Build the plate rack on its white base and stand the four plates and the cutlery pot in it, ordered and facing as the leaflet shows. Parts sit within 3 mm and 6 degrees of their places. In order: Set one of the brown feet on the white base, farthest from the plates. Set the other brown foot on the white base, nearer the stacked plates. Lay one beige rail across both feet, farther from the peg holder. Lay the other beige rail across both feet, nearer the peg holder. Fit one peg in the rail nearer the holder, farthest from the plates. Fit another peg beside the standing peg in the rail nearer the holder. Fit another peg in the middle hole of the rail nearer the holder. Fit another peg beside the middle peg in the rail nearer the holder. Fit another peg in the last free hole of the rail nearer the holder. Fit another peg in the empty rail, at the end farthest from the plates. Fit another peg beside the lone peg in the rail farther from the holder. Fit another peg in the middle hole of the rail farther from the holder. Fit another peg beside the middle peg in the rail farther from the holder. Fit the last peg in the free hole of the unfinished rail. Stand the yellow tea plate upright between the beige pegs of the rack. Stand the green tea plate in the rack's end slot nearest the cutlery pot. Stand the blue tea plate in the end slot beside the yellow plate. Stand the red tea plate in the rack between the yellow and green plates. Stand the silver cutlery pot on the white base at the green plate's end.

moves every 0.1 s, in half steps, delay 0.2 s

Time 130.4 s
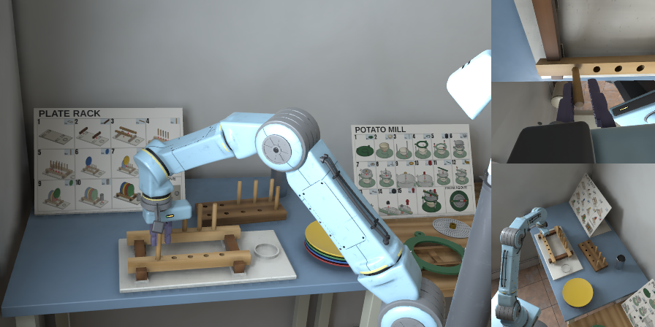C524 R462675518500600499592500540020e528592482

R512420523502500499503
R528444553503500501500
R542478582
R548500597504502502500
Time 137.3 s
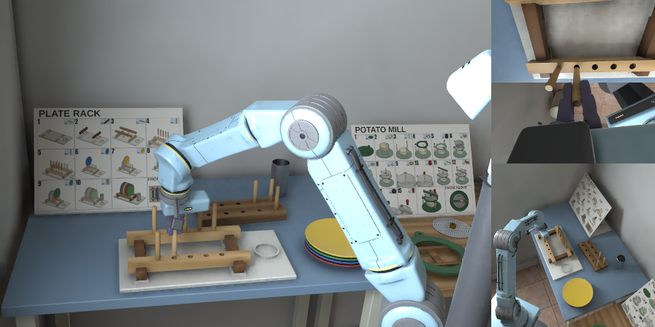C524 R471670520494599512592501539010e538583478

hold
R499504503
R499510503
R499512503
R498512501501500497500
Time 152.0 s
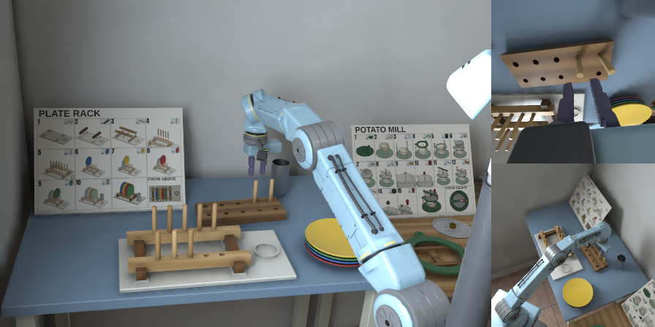C524 R518672609500600499592500540023e550615534

hold
R502524499
R504548500
R507556500
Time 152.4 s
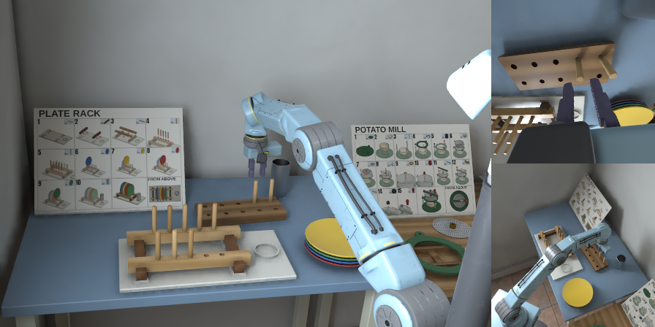C524 R518674609500600500592500539023e550614534

R508546502
R506526501
hold
R500500500
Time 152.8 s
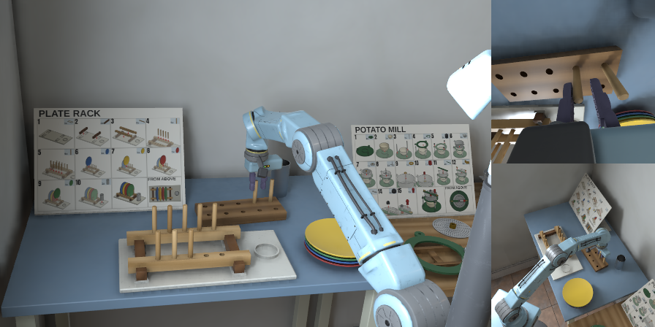C524 R519684609500600500592500539023e550616535

R500500500500500500476
hold
hold
hold
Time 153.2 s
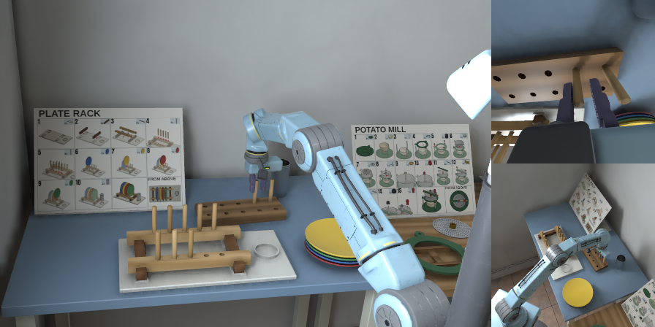C524 R519684609500600500592500539011e550616535

hold
hold
R500496500
R500478500
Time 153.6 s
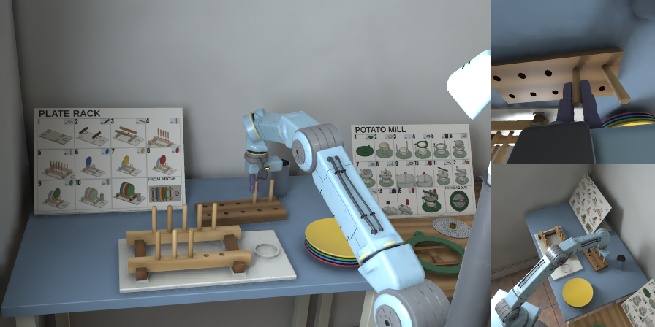C524 R519684609500600500592500539010e550616535

R499458498
R493442485
R487438468
R479454440
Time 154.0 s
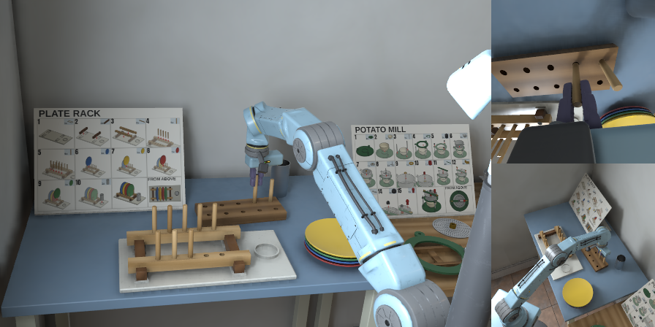C524 R519676608500600500592500539010e551613533

R471476419
R465486409
R465486406
R466486408
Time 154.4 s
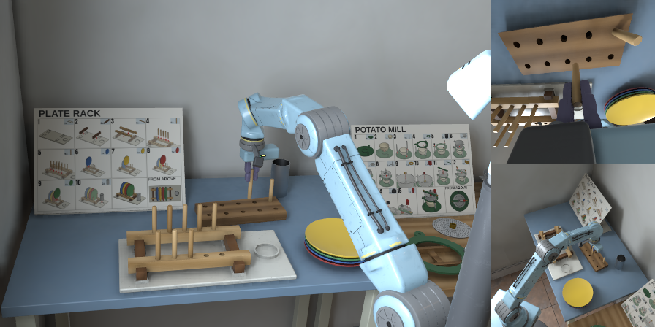C524 R512668589500600500592500539010e549599520

R465486406
R466488408
R466488408
R466486408
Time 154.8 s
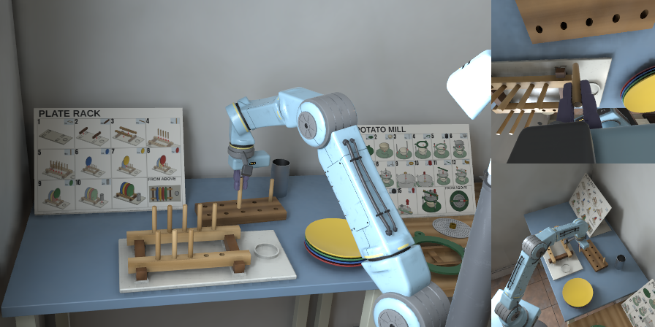C524 R505665568500600500592500539010e549588506

R466486408
R465486406
R464488407
R465488406
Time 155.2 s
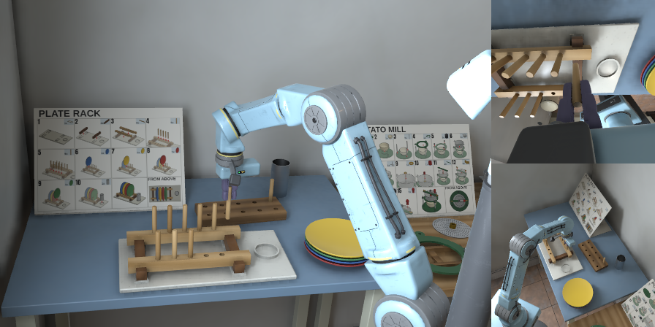C524 R498662548500600500592500539010e549581493

R466490408
R470508417
R472528428
R484538458
